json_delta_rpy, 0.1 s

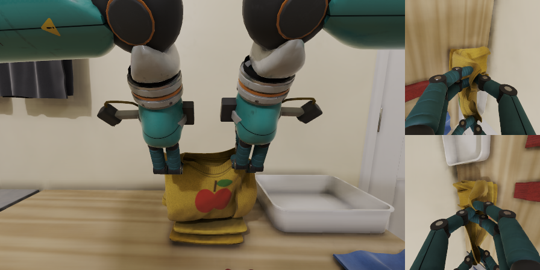R 513 -71 1002, 65 0 -76, -76 0 -65, 0, tips 0 -4 143, 12 9 146, -12 -1 142. L 514 54 998, 65 1 -76, 76 0 65, 0, tips 0 7 143, 12 -7 145, -12 -6 144. Base. Head 0 9. Camera 201 0 1092, 99 0 -15, 0 -100 0

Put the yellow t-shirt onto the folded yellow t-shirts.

{"right": {"position": {"x": 6.2, "y": -0.2, "z": 2.1}, "rotation": {"roll": 0.0, "pitch": -0.4, "yaw": 0.0}}, "left": {"position": {"x": 6.3, "y": -0.4, "z": 2.0}, "rotation": {"roll": 0.0, "pitch": -0.4, "yaw": 0.0}}}
